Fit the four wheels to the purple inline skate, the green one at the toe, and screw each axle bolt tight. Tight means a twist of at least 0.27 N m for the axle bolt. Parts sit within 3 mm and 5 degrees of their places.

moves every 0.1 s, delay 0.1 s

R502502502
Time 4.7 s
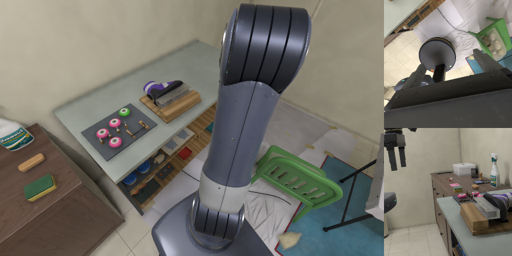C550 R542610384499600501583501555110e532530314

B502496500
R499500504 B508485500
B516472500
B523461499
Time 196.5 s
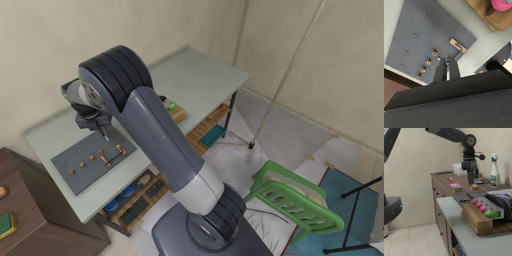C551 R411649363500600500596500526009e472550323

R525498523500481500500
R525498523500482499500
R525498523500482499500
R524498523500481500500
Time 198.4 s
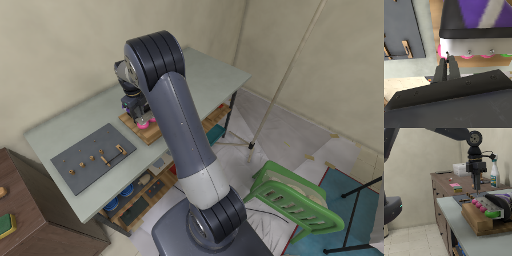C551 R440647390500600500548500588009e486549335

hold
hold
R499505500
R499507500
R499508500
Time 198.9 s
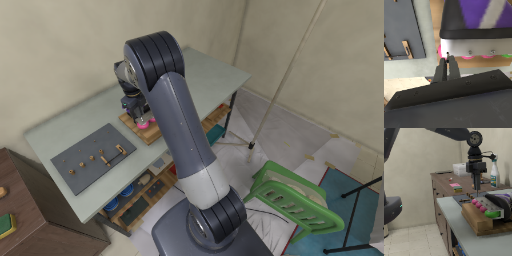C551 R440649389500600500548500588009e485549335

R500508501
R500508502
R500507502
R500505502
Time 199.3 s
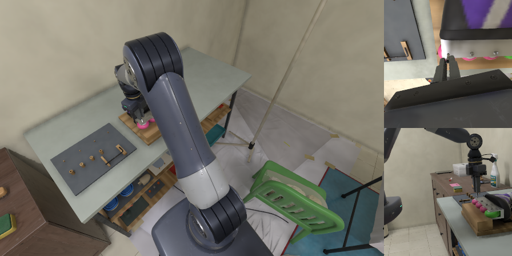C551 R440651389500600500548500588009e485550336

hold
hold
R500506502
R500511502
R500513502
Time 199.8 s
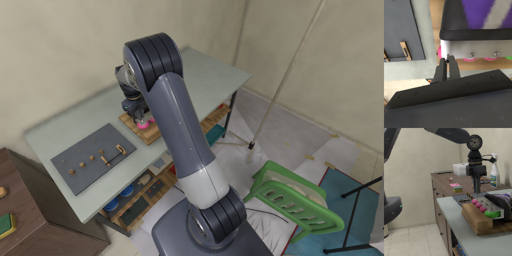C551 R440653389500600500548500588009e484551336

R500513501
R500512501
R500509502
hold
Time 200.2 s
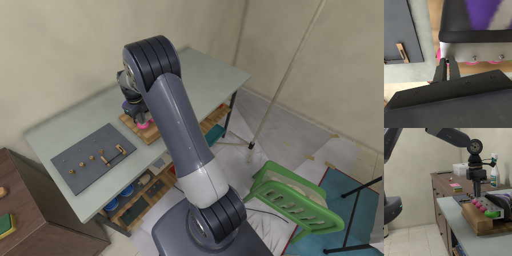C551 R440657389500600500548500588009e483553338

hold
R500502501500520500500
R500502501500541500500
R499502501500550500500
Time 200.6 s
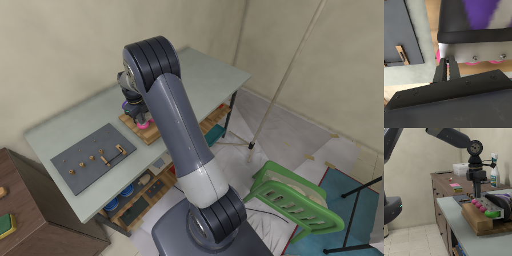C551 R440657389500600500565500576009e483553338

R499502501500550501500
R499502501500550501500
R499502502500550501500
R499502502500550501500
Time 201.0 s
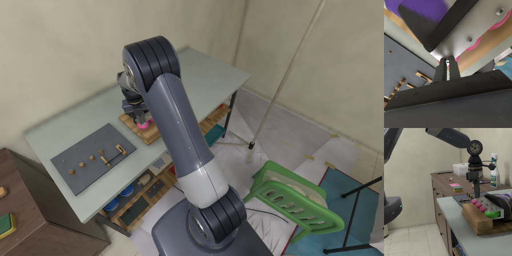C551 R440657389500600501599500512009e483553338

R499502502500550501500
R499502502500551501500
R499502502500551501500
R499502502500550501500
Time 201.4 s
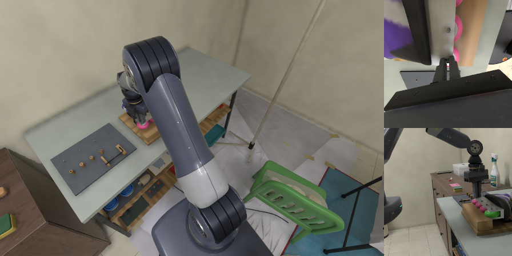C551 R440657389500600500580500440009e483553338

R499502502500550501500
R500502502500550501500
R500502502500550501500
R500502502500550501500
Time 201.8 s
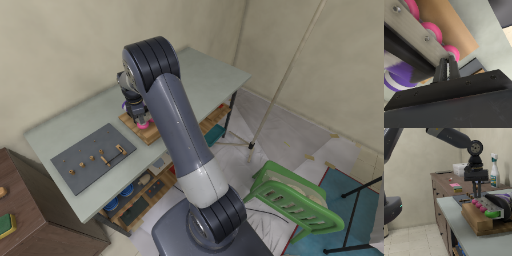C551 R440657389500600500518500402009e483553338

R500502502500550500500
R500502502500551500500
R500502502500547500500
R500502502500529500500
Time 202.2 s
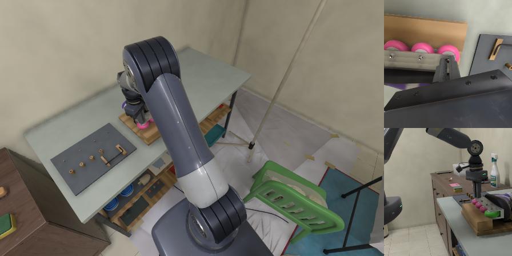C551 R440657389500600500446500416009e483553338

R500502502500510500500
hold
hold
R500502502500500500514
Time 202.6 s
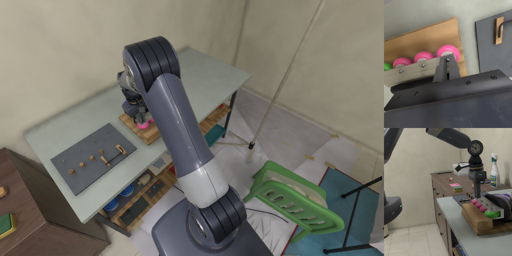C551 R440657389500600500433500426009e483553338

R500502502500500500506
hold
hold
R500502501500496500500
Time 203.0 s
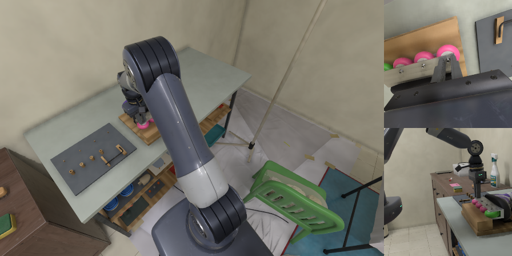C551 R440658389500600500433500426015e483553338

R500502501500478500500
R500502502500458500500
R500501502500449500500
R500501502499447500500
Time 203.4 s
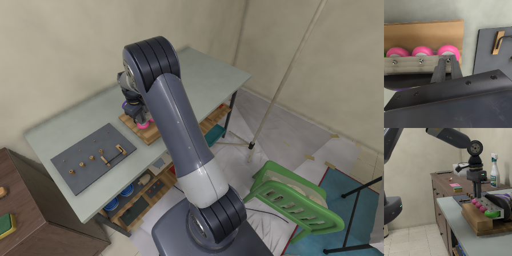C551 R440658389500600501469500405015e483553338

R500502501499447499500
R500502501500447499500
R500502501500447500500
R500502502499446500500
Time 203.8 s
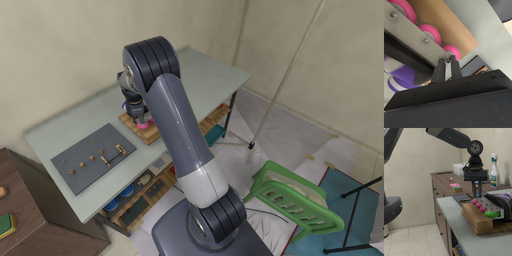C551 R440657389500600501546501411015e483553338

R500502502499446500500
R500502502500447500500
R500502502500447499500
R500502502500447499500
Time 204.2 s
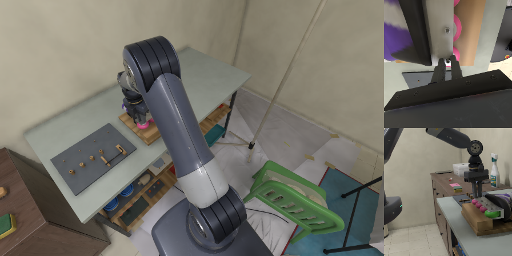C551 R440657389500600501596501471015e483553338

R500502501499447500500
R500501501499447500500
R500501502500446499500
R500502502500447499500
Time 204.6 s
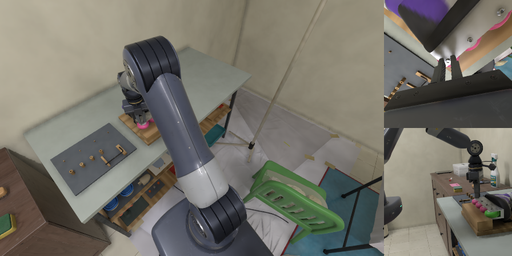C551 R440657389500600500588500548015e483553338

R500502501499447500500
R500502501499447500500
R500502502500447500500
R500502502500446499500
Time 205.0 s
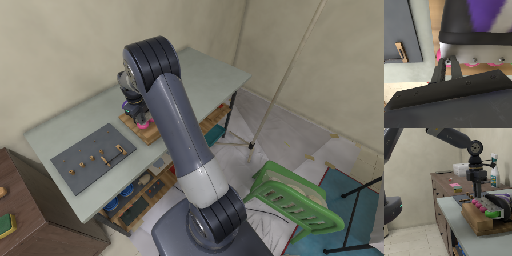C551 R440657389500600500526500596015e483553338

R500502502500447499500
R500502501500447500500
R500502501499447500500
R500501502499446499500
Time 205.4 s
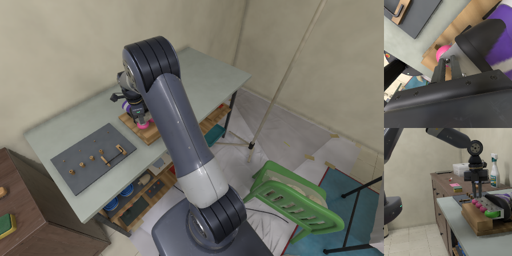C551 R440657389500600500450499587015e483553338

R500502502500446499500
R500502501500446500500
R500502501500446500500
R500502502500451500500
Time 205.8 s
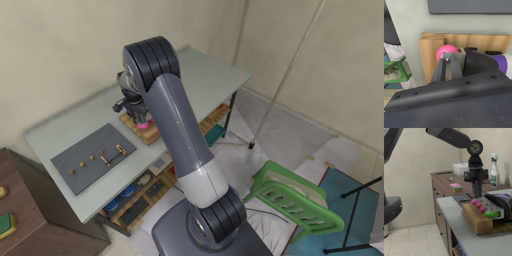C551 R440657389500600500403500524015e483553338

R500502502499469500500
hold
R500502502500498500500
R500502502500500500485
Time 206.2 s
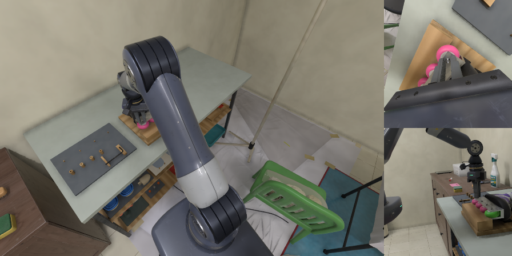C551 R440657389500600500401500486015e483553338

hold
hold
hold
R500502501500504500500
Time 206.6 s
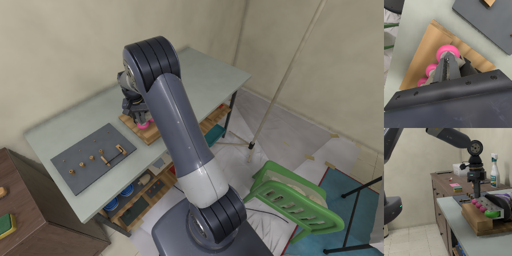C551 R440657389500600500401500486009e483553338

R500502501500522500500
R500502501500542500500
R500502501500551500500
R500502501500553501500
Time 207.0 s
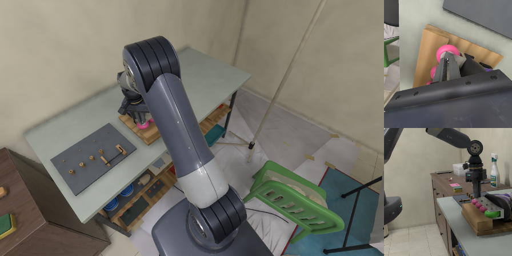C551 R440657389500600501404500528009e483553338

R500502501500554501500
R500502501500554501500
R500502501499553500500
R500502501499553500500
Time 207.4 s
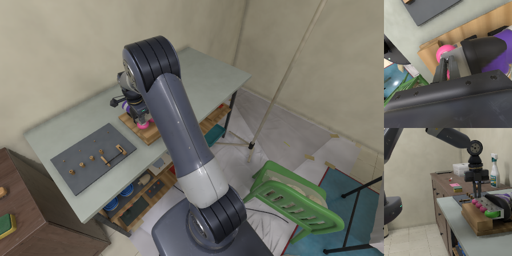C551 R440657389500600501453499588009e483553338

R499502501500554501500
R499502502500554501500
R499502502500553501500
R500502502500554501500
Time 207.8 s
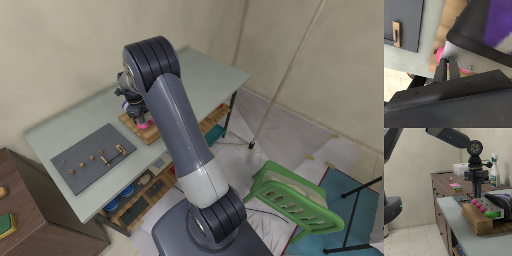C551 R440658389500600500530500595009e483553338

R499502502500553501500
R500502502500553501500
R500502502500554501500
R500502502500554501500
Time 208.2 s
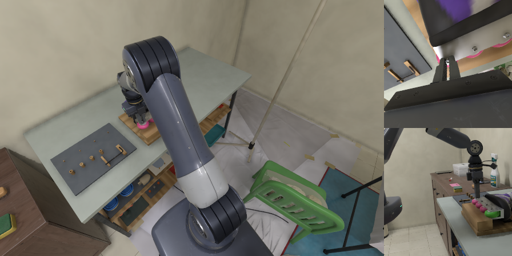C551 R440658389500600501589500545009e483553338

R500502502500554500500
R500502502500553501500
R500502502500553501500
R500502502500554501500
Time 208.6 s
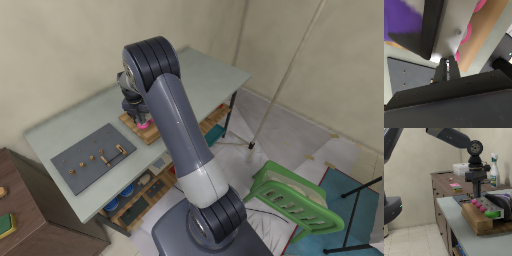C551 R440658389500600500595500468009e483553338

R500502502500554500500
R500502502500553500500
R500502502500554500500
R500502502500553501500
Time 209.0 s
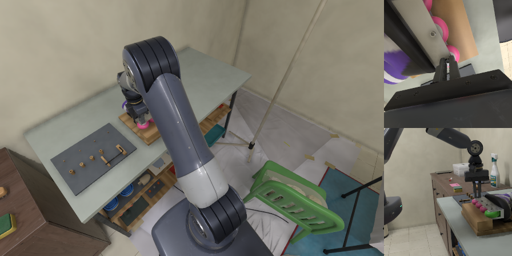C551 R440658389500600500542500409009e483553338

R500502502500553501500
R500502502500553500500
R500502502500553500500
R500502501500550500500
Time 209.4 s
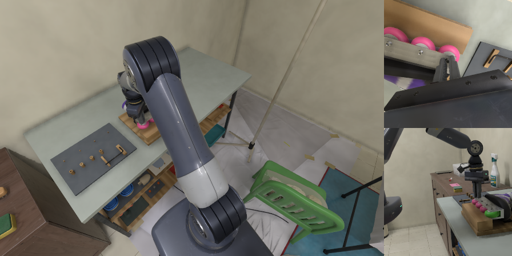C551 R440658389500600500465500406009e483553338

R500502501500531500500
R500502501500511500500
hold
hold
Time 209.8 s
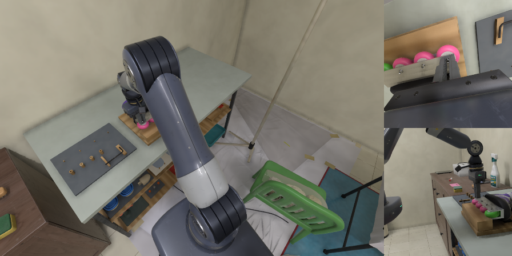C551 R440658389500600500433500426009e483553338

R500501501500500500514
R500501501500500500506
R500502502
hold
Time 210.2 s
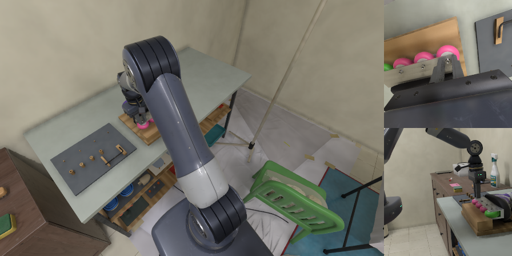C551 R440657389500600500433500426018e483553338

R500502502500496500500
R500501502499477500500
R500502502499456500500
R500502502500447500500
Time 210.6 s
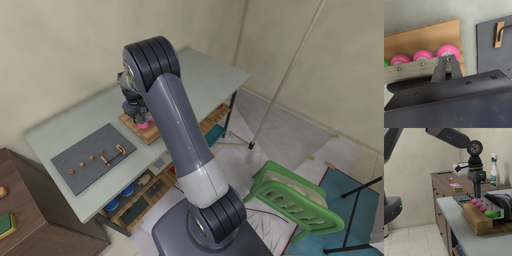C551 R440657389500600500452500412015e483553338

R500502501500445499500
R500502501500443499500
R500502502499444500500
R500502502499445500500
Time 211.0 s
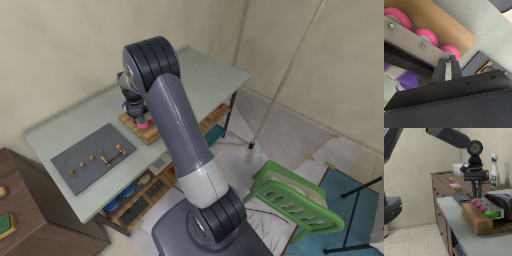C551 R440658389500600501532500405015e483553338

R500502502500444500500
R500502501500444500500
R500501502500444499500
R500502502499444499500
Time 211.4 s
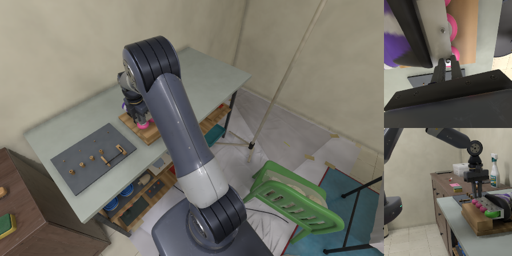C551 R440658389500600501592501460015e483553338

R500502502499444499500
R500502502499443500500
R500502501500444500500
R500502501500444500500
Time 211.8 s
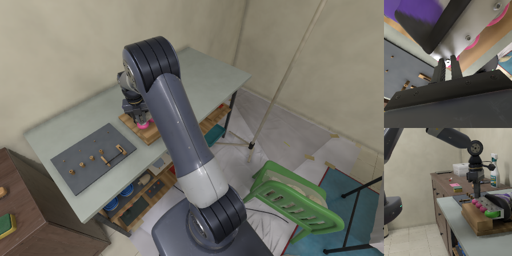C551 R440658389500600500591500542015e483553338

R500502501500444499500
R500502502499444499500
R500502502499444500500
R500502502500444500500
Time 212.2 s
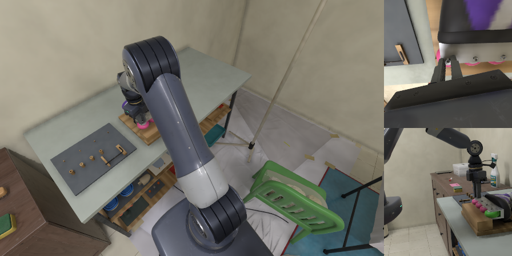C551 R440658389500600500530500595015e483553338

R500501501500445500500
R500501501500444499500
R500502502500444499500
R500502502499444500500
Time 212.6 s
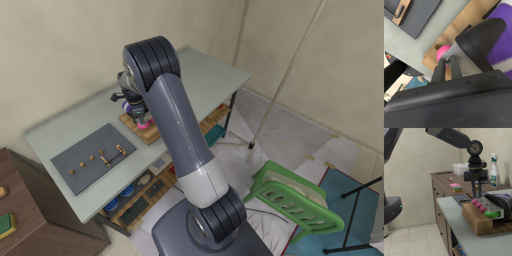C551 R440657389500600501450499587015e483553338

R500502502499444500500
R500502502500444500500
R500502501500448500500
R500502501500467499500
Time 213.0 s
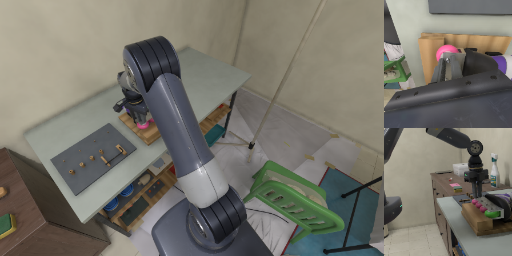C551 R440658389500600500402499521015e483553338

R500502502500488500500
hold
R500502502500500500485
hold
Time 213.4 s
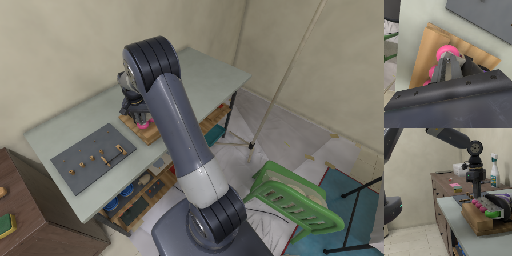C551 R440658389500600500400500502013e483553338

hold
hold
R500502502499504500500
R500502502499523500500
